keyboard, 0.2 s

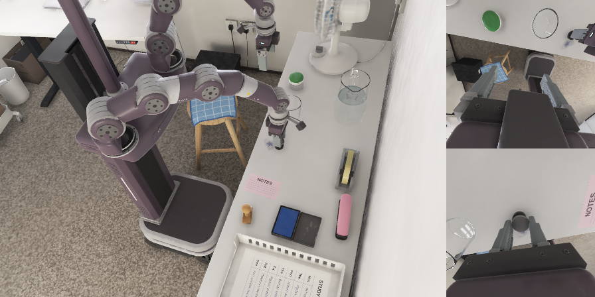R 52 1160 866, 0 100 0, -40 0 -92, 35. L 31 959 1100, 0 100 0, -35 0 -94, 94. Camera 1210, -11 80 58, 99 14 0

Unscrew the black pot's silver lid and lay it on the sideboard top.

R> d13 s24 e4 x35
